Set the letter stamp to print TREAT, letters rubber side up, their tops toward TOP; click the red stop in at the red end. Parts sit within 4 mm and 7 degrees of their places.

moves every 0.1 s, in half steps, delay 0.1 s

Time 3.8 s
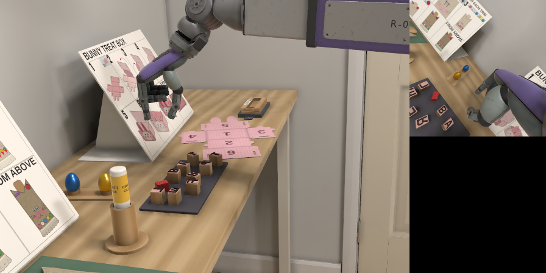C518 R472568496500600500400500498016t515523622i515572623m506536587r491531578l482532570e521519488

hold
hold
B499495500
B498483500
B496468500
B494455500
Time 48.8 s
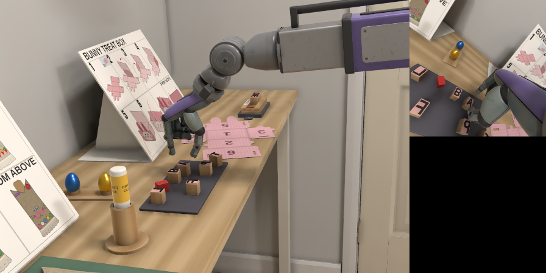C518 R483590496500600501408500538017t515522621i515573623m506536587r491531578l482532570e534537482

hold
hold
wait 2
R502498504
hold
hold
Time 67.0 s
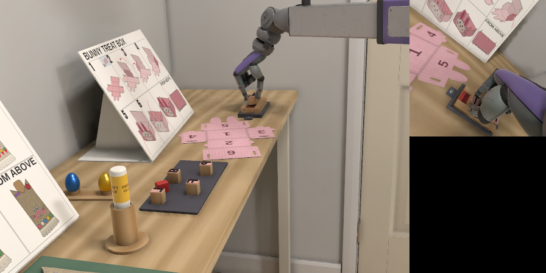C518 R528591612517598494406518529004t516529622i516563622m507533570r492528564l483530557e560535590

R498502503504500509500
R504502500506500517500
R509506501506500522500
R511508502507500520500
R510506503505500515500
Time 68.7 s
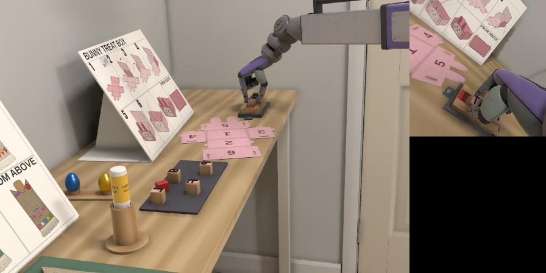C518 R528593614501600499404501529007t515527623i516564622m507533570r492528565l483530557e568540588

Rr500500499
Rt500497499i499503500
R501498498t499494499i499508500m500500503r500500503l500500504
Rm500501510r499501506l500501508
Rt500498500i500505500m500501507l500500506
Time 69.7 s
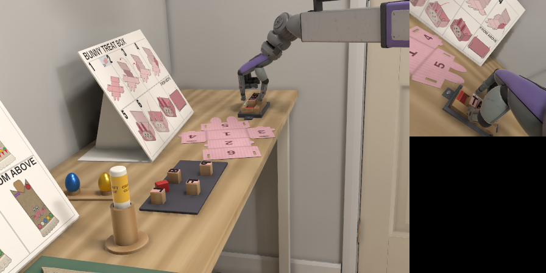C518 R528590614501600499404501529017t515522622i515572623m507536585r492531576l482531569e568539588

R473468431500492500500
R462482403500488500500
R453492386500484500500
R449496377500482500500
R449498377499482502500
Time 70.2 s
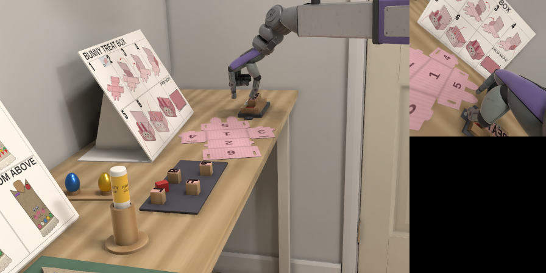C518 R519585592501600500402501519017t515522622i515572623m507536586r492531578l482532570e563533572

R449498377499480502500
R450498380499480502500
R451498378500478500500
R453498379498478499500
R451498378497478501500
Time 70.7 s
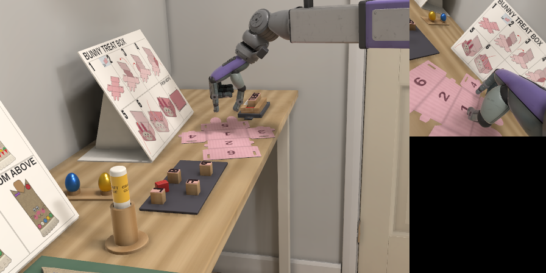C518 R507585560501600501400501501017t515522622i515572623m507536586r492531578l482532570e553533547

R450498380499478502500
R451498378499476502500
R451498378499476502500
R452498381497478501500
R448498379497478501500
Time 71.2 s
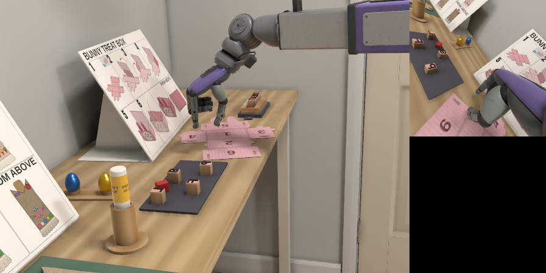C518 R494585528500600501402501481017t515522622i515572623m507536586r492531578l482532570e542533525

R450498380499480502500
R452498381499480502500
R452498381499480502500
R453498386497484501500
R457500396497486501500
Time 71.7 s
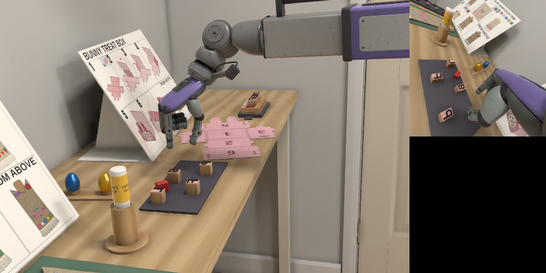C518 R481585496500600501407500463017t515522622i515572623m507536586r492531578l482532570e530533502

R464504411499488502500
R472514433499492502500
R481524454499494502500
R491528476
R499522490
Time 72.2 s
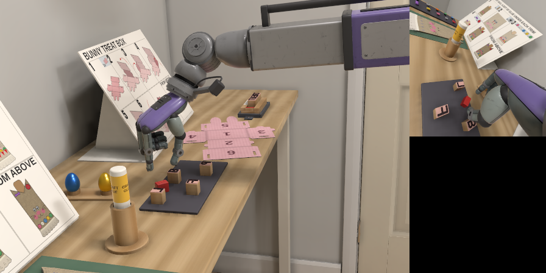C518 R473589477500600500410500455017t515522622i515572623m507536586r492531578l482532570e521536486

R503510499
R502502501
hold
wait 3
R503498502
R505498503
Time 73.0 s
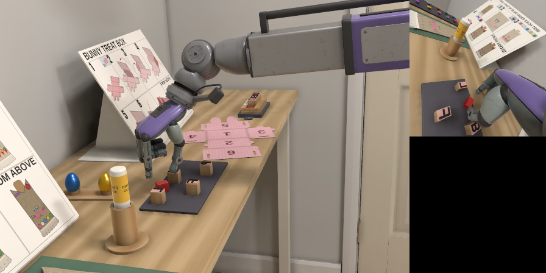C518 R473591476500600500410500456017t515522622i515572623m507536586r492531578l482532570e521539485

hold
hold
R502500501
R500514500500498500500
R500530500
R500530500501498498500
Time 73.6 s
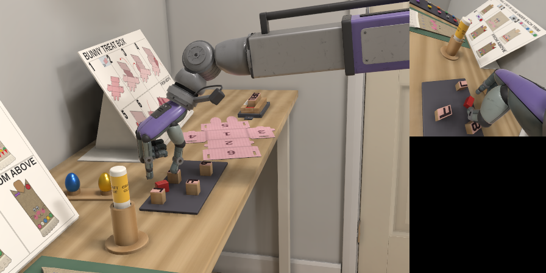C518 R473592476500600500411500455017t515522622i515572623m507536586r492531578l482532570e521540486

R503518499
R503508499
hold
hold
hold
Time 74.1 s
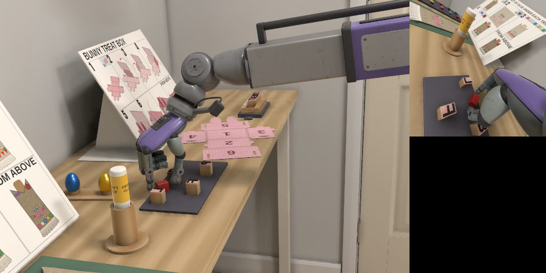C518 R473597476501600501411501454017t515522622i515572623m507536586r492531578l482532570e520544485

Rt500503500i501492499
Rt500507500i501490499
Rt500509500i501493499
Rt500504500i500499500
Rt500500499i500502500
Rt500504498i500495499m500500499r500500498l501500499
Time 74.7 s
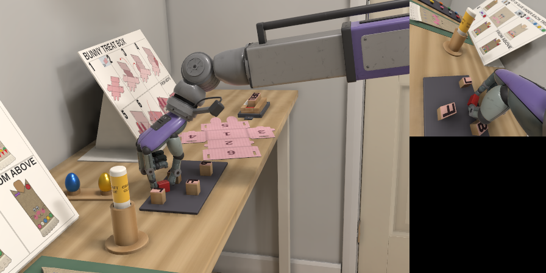C518 R473597476501600501411501454008t515528622i516566623m507536586r492531578l482532570e520544485

Rt501510497i501490498m500498496r500499496l501499497
Rt501512497i502488498r500499496l502499496
Rm500498496r500499496l502499496
Rt501511497i502488498m500498496r500499496l502500496
Rt501514496i501487497m500499496r500499496l501500496
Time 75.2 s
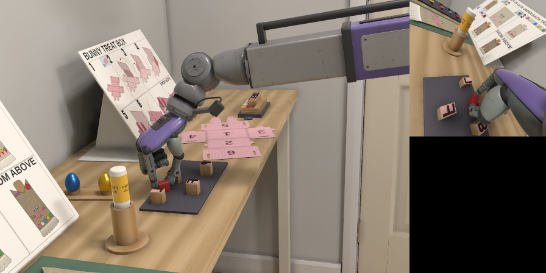C518 R473597476501600501411501454004t515529621i516563622m507534581r492530574l483531565e520544485

Rm500499496r500499496l501499496
Rm500499496r500499496l501499496
R502488501m500499496r500499496
R502470501m500499496r500499496l500501498
R504450505500502500500m500500496r500500496
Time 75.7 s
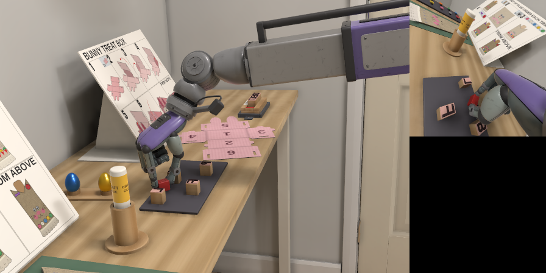C518 R473596476501600501411501454003t515529621i516563622m507532575r492528568l484530559e520543485

R507434511500504500500
R516438535498506499500m500500497r500500497l500501499
R530458571499510497500
R543480600502514497500
R550492613502516497500
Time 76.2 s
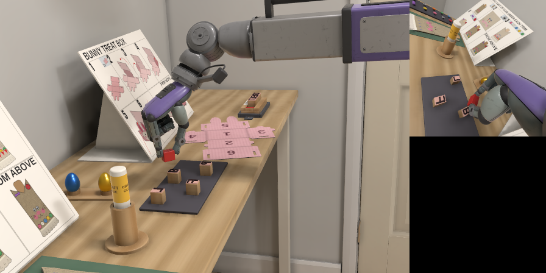C518 R477583487502600500408502460003t515529622i516563622m507532571r492528565l483531557e523532491

R550498616500518496500
R553498619500520496500
R553498619503520495500
R552498617503520495500
R551498618501522494500
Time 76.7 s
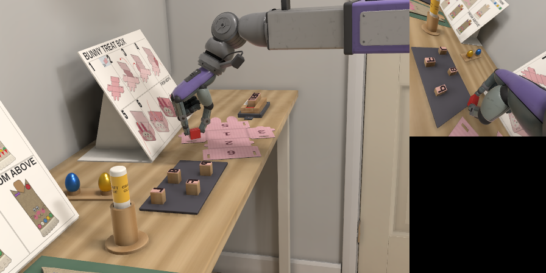C518 R490583517505600500403505476003t515529622i516563622m507532570r492528564l483531557e534531513

R551498618501524494500
R549500617501524494500
R551500618501522494500
R551498618501522494500
R549498617501524494500
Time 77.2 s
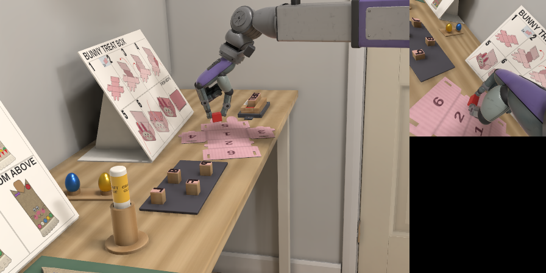C518 R502583549511599498401510496003t515529622i516563622m507532570r492528564l483531557e543530535

R549498617501522494500
R549498617500522496500
R551498618500522496500
R550498616500520496500
R548498612500518496500
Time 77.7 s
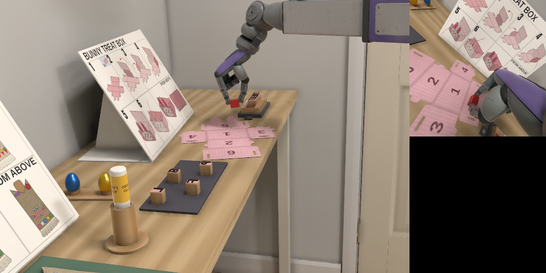C518 R515583580514599495402515516003t515529622i516563622m507532570r492528564l483531557e551529560

R546498606502516497500
R540500593502512497500
R536502581501510498500
R527512560501508498500
R519526539
